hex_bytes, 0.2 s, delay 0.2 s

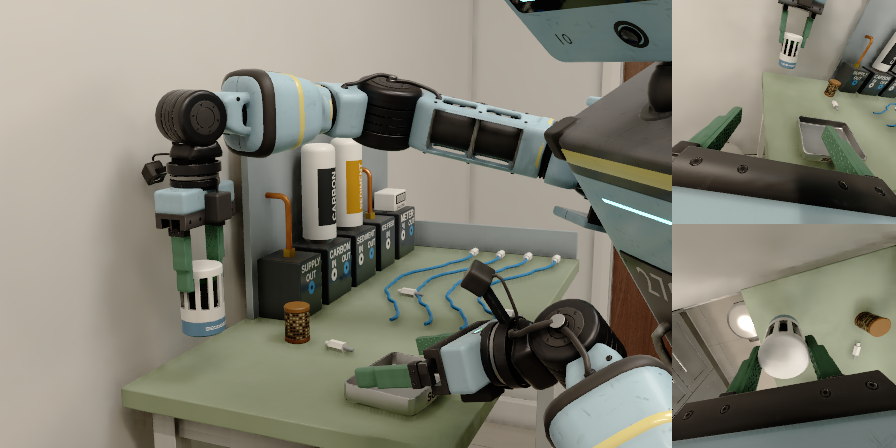R -182 271 1015, 1 100 0, 44 0 90, 56. L 64 320 828, -76 28 59, 62 0 79, 108. Base. Camera 412, 0 20 98, 100 1 0

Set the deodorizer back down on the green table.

8437F396980080080093D800800800800800800053800800800
